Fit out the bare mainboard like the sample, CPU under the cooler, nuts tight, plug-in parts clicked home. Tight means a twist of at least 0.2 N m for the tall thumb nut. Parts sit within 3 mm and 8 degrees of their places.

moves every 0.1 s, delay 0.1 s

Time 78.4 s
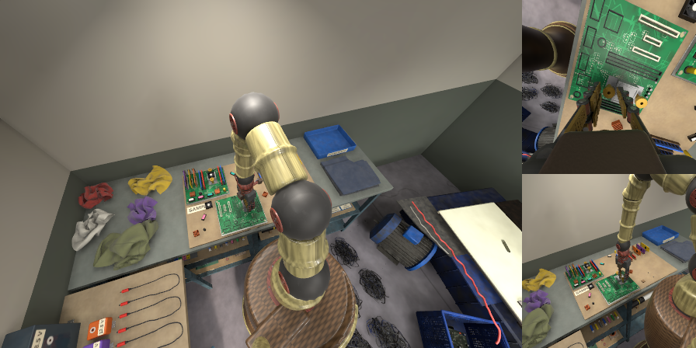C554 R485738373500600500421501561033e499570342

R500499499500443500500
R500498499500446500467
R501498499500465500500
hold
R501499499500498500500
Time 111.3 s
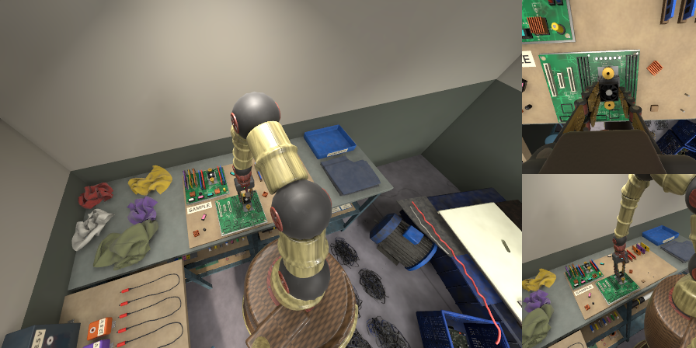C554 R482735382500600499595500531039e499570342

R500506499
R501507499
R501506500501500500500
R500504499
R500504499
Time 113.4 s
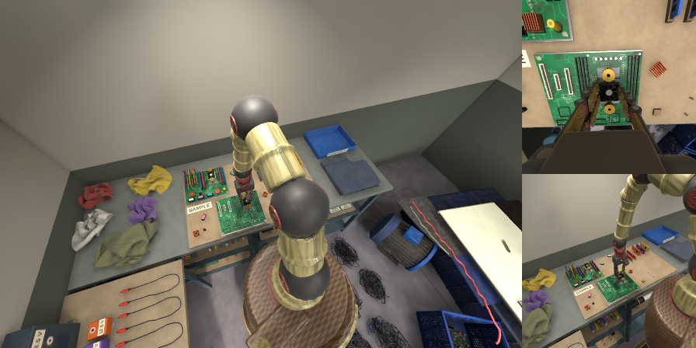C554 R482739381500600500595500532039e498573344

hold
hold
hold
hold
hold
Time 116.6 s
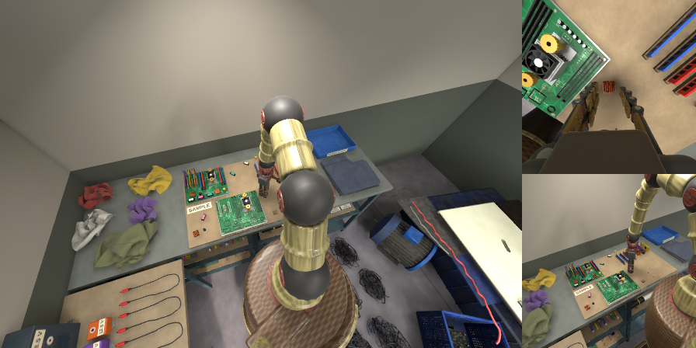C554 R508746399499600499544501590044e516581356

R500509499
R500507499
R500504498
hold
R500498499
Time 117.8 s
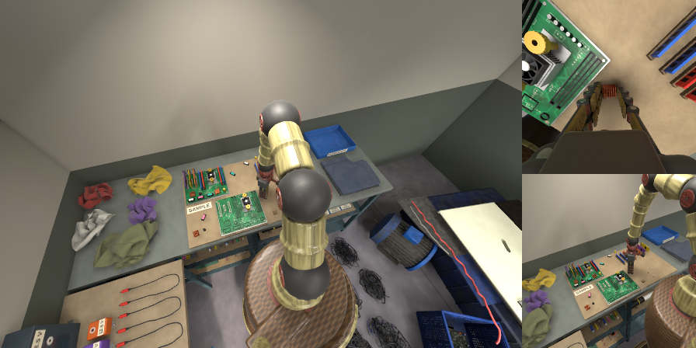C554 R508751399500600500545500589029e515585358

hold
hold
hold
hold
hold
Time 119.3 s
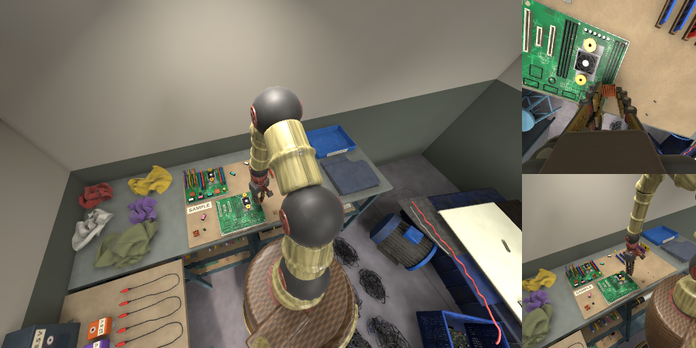C554 R499732376501600500579499561027e510565339

R489507466499518501500
R491514473499515501500e486508503
R493521480500511500500e485516510
R495525486500508500500e485520514
R498523492
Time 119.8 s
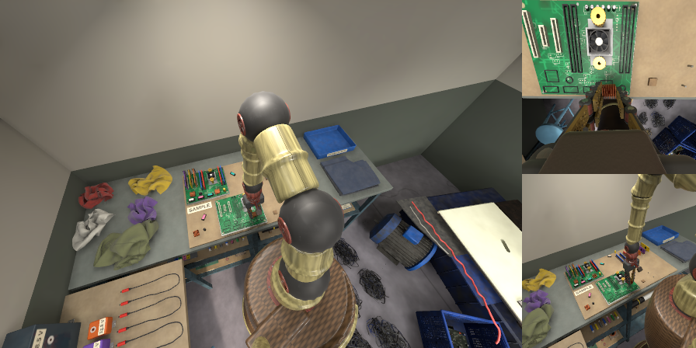C553 R493739359501600500594499533027e501569338

R500516496
R501508498
hold
hold
hold
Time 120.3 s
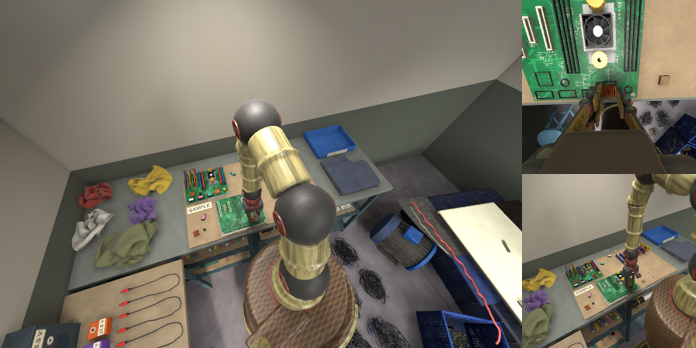C554 R493745358500600500595500531027e500573341

R500498500500501500500
hold
R501500500
R501503499
R501504499500500501500
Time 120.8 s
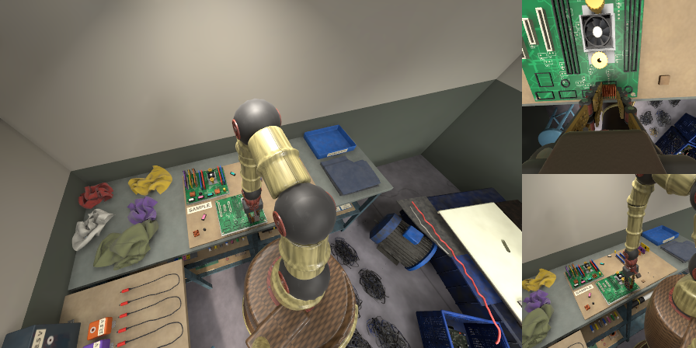C554 R492745358500600500595500530027e500573341

R501504500
R501503500
R501504499
R501505499
R501508499
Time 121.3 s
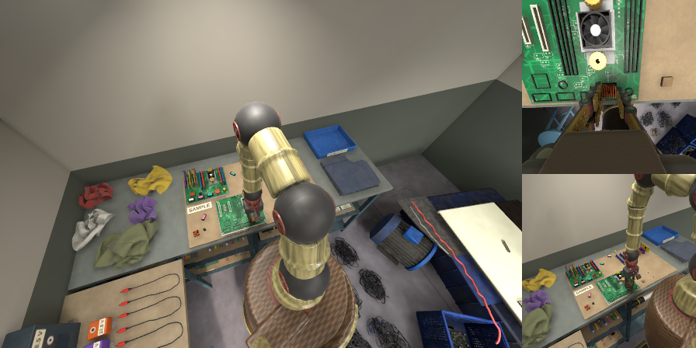C554 R492748358500600499595500530027e500575342

R501512499
R501516499
R500518499
hold
hold
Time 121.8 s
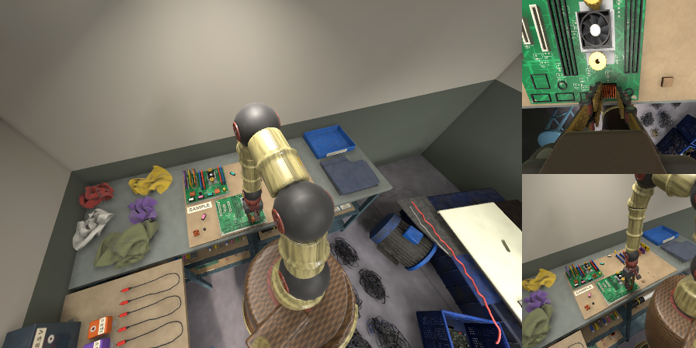C553 R492748360499600500595501530028e499577345

hold
R501509499
R500503499
R500500499
R500497499
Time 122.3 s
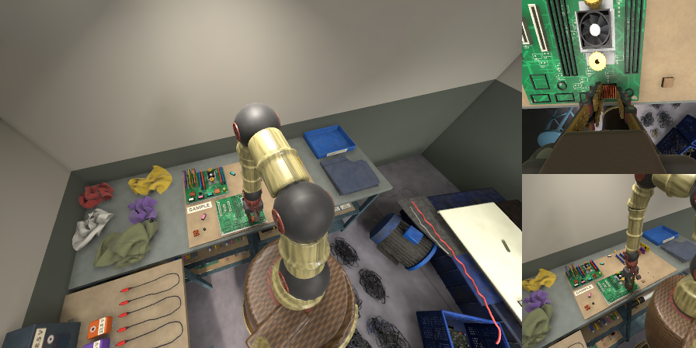C553 R492748359500600500595500530027e499577344

hold
hold
R500497500500500500510
hold
hold
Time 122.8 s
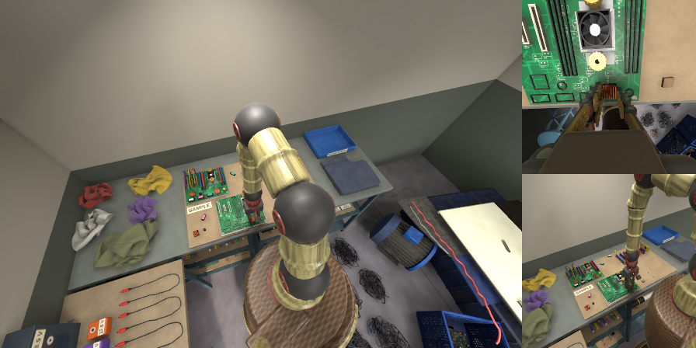C554 R492748358500600500595500530027e500576342

hold
hold
R501499498
R501497499
R501487499
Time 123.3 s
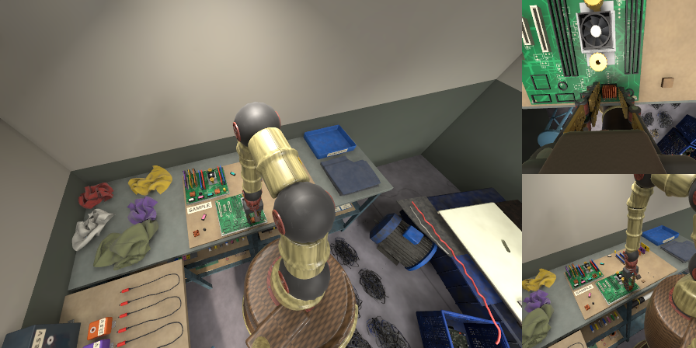C554 R492748358500600500595500530037e500576342

R500476501
R497465508500498500500
R492461518500495500494
R485467532500491500500
R480478544500488500500
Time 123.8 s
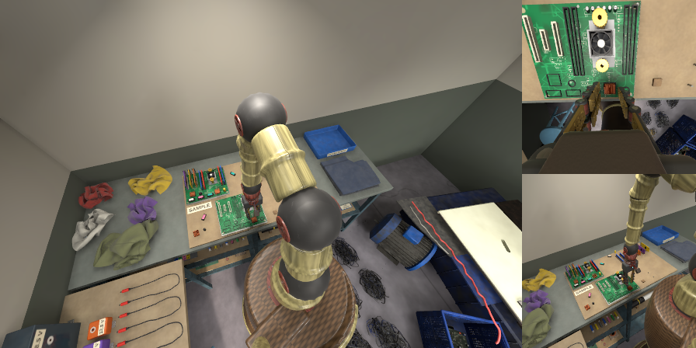C554 R491735362499600500594500533037e502565336

R477490552500487500500
R476498554500487500500
R477501553500486500500
R477501551501486500500
R477501551501486501500
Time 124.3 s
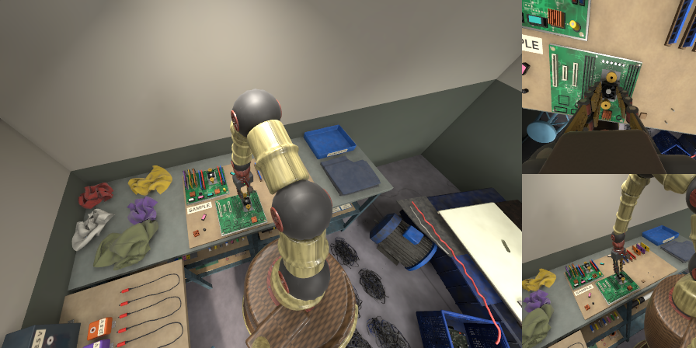C554 R479731387500600499584501554031e499569343

R477501551501486501500
R477501552501486501500
R477501551501487500500
R477502549501487500500
R479504546501488500500
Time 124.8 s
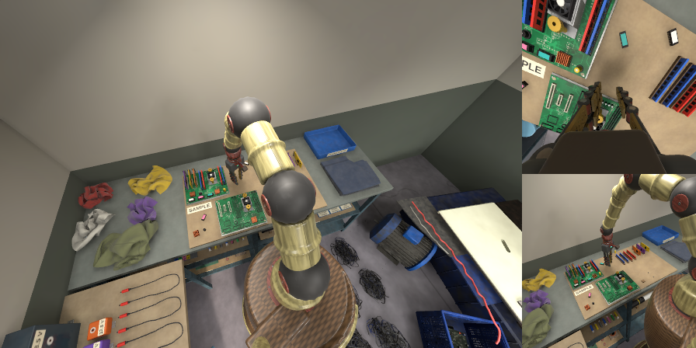C554 R467732414500600498568501573031e494581354

R482507538501490501500
R486509530502492501500
R489514524502493501500
R491518519501494501500
R494520512
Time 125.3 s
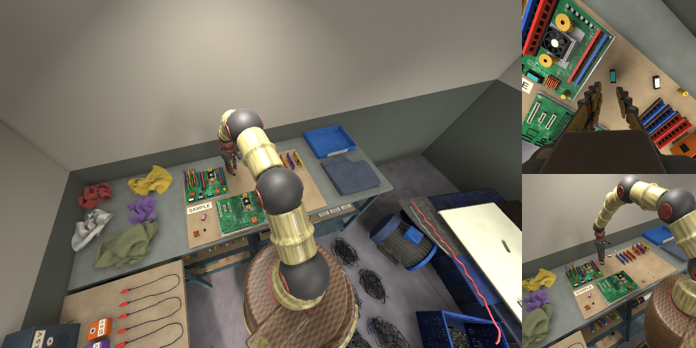C554 R458737434500600499554501584031e490596363

R497517505501499500500
R500509500
hold
hold
hold
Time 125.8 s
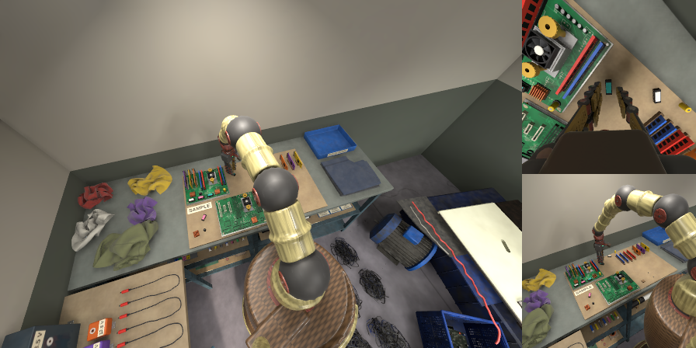C554 R457745437500600499552501586031e489604365

R499505499
R499513499
R499516499
R500513499501501500500
R500506499
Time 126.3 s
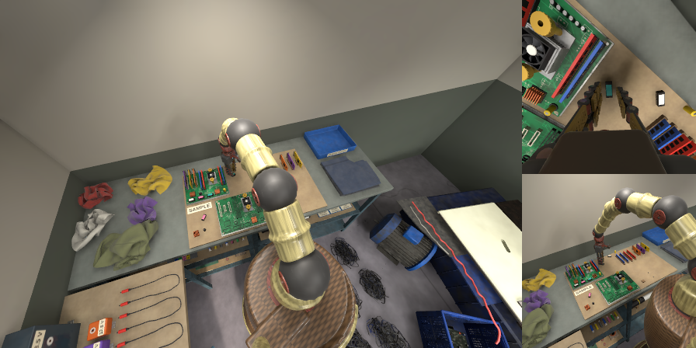C554 R456749437500600499552501586031e488608367

R501501497
hold
R500498498500500500469
hold
R500498499
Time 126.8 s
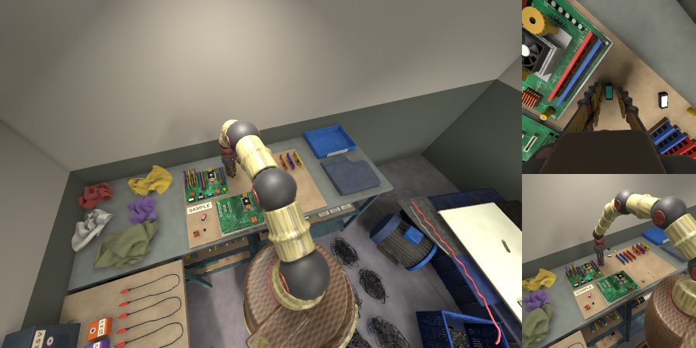C554 R456751437500600500552500585031e488609367

hold
hold
hold
hold
hold
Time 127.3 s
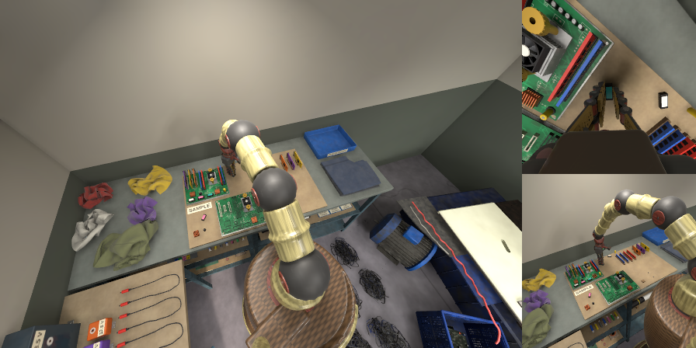C554 R456751437500600500552500585015e488609367

hold
hold
hold
hold
R501487498500499500500
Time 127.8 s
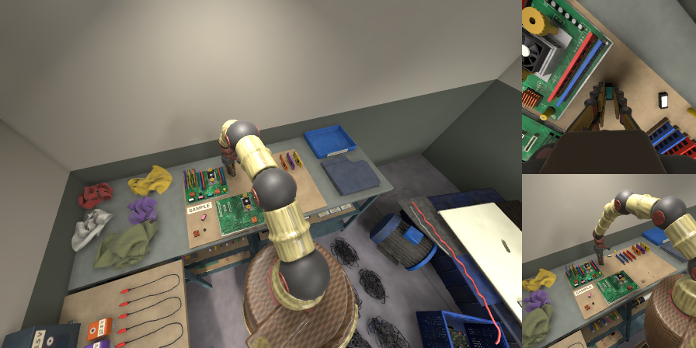C554 R456751437500600500552500585014e488609367

R501476496
R503463489500497500500
R506459478500495500500
R510462466500491500500
R514472455499488500500
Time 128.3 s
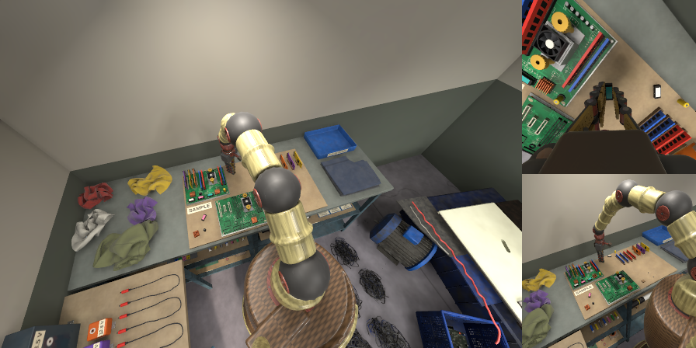C554 R458737431499600501548499588014e491591359

R516484448499485499500
R516491446499484499500
R517496445499485499500
R517497445499485500500
R517496445499485500500
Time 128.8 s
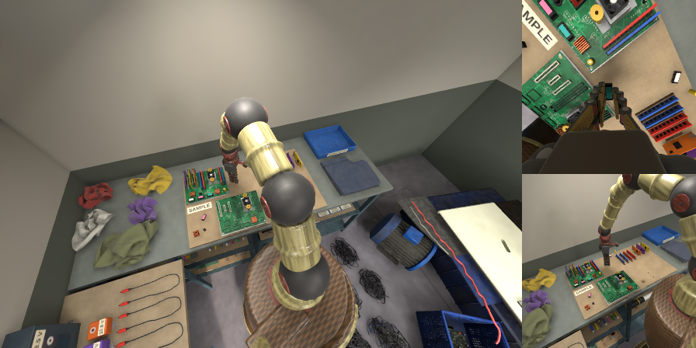C554 R466731405500600501523499597014e494575347

R517496445499484500500
R517496445499484500500
R517496445499485500500
R517497446499485499500
R517498448499485499500
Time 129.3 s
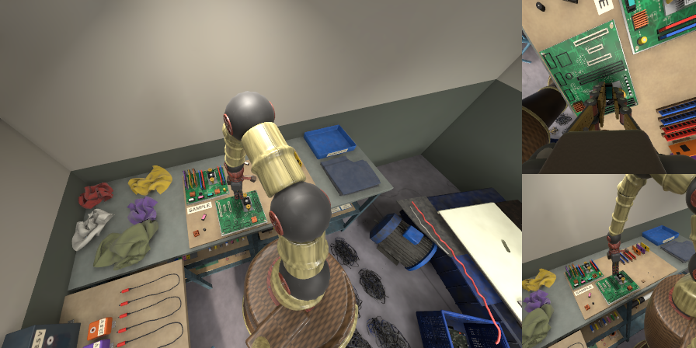C554 R474729380499600500498500600014e496567338

R515502454499487500500
R512506461499489500500
R510512469500491500500
R509517474499493500500
R507522481499495500500
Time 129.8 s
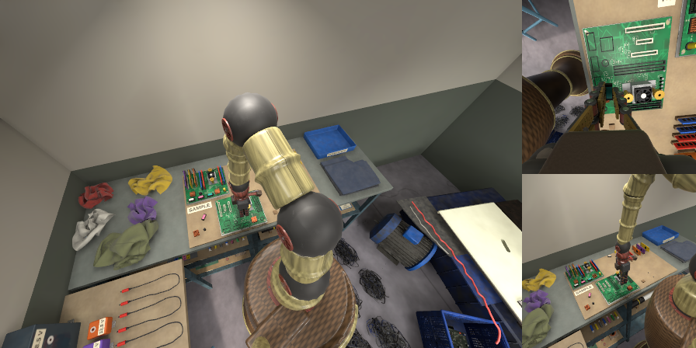C553 R480732359500600500475500597014e497563331

R505525486500496500500
R503523492
R502517496
R501508499
hold
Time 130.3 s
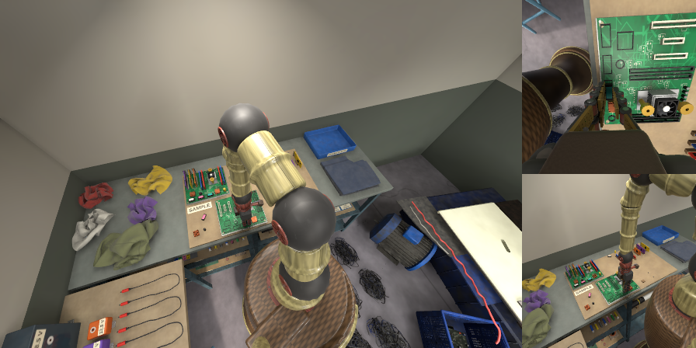C554 R483745352500600499470501595014e493573335

hold
hold
R501499499
hold
R501500500
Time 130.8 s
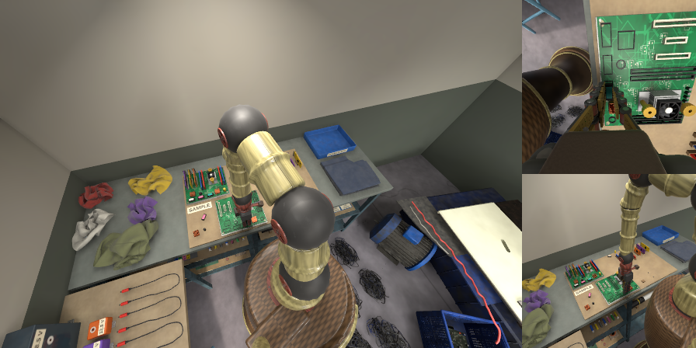C554 R482745352500600500470500595014e492573335

R502503500
R502505500
R502505499
R501503500
R501503499
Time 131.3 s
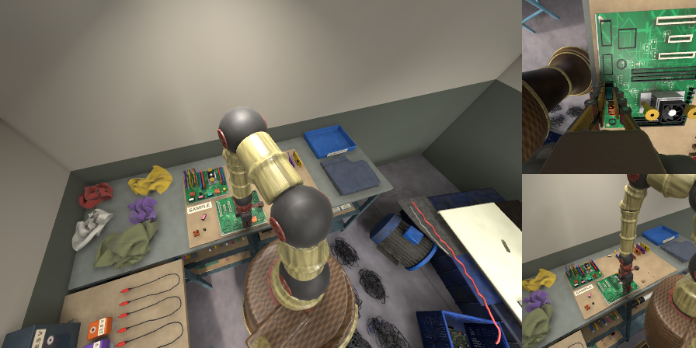C554 R483747352500600499470501595014e492575337

R501505499
R501508499
R501512499
R501516499
R501518499
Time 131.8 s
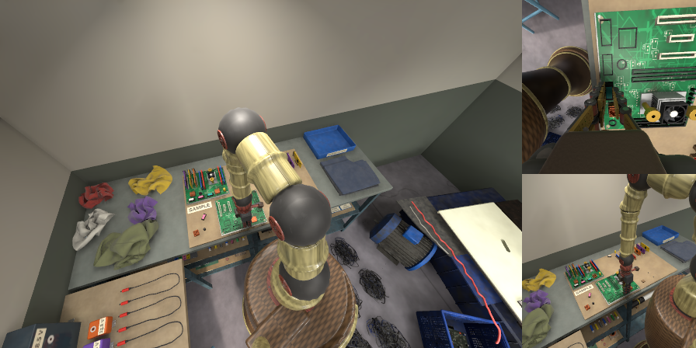C553 R482748353500600500470500595014e491576339

hold
hold
R501511499
R501504499
R501500499
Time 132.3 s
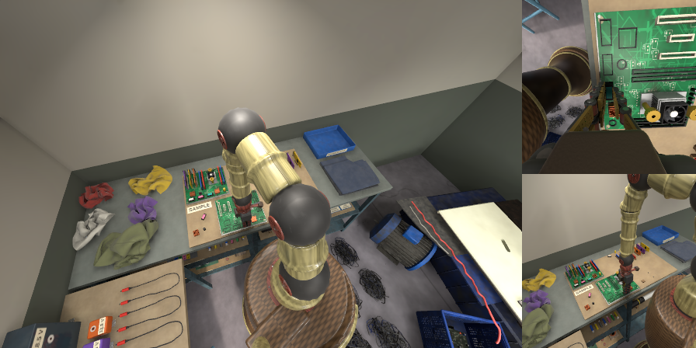C553 R482748353500600500470500595014e490576339

R501498499
R501497499
hold
hold
R501497500500499500510
hold
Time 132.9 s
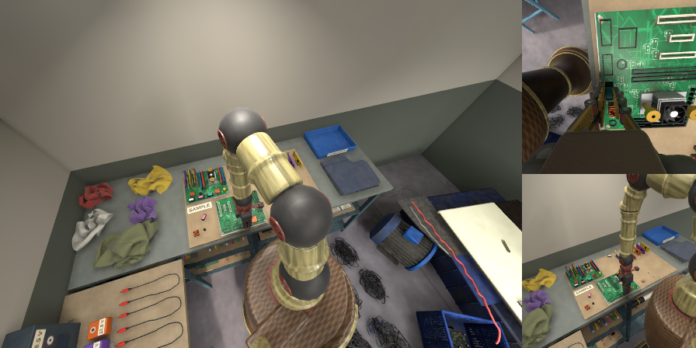C554 R483748352500600500470500595014e492576337

hold
hold
hold
hold
hold
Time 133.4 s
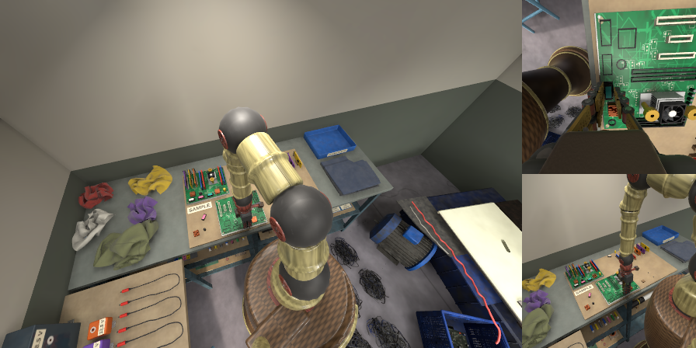C554 R483748352500600500470500595024e492575337

hold
R499494499
R497485499500499500500
R488480502500494501507
R473482505500486501500
